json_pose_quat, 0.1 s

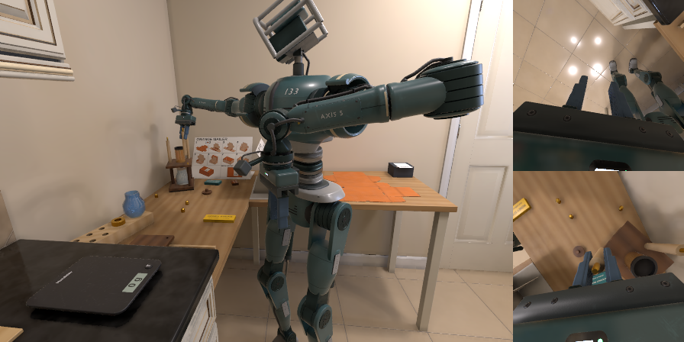R 166 -760 326, 32 17 -93, 46 -89 0, 19. L 371 272 271, -1 0 -100, -35 -94 0, 37. Base. Camera 727 672 536, -58 -77 -28, -79 61 -3
{"right": {"position": [0.166, -0.760, 0.326], "rotation": [0.045, -0.955, -0.234, -0.178], "gripper": 0.019}, "left": {"position": [0.371, 0.272, 0.271], "rotation": [0.001, -0.985, 0.175, 0.004], "gripper": 0.037}, "base": [0.000, 0.000, 0.000]}

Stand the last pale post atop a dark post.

{"right": {"position": [0.141, -0.779, 0.311], "rotation": [0.048, -0.951, -0.250, -0.176], "gripper": 0.000}}
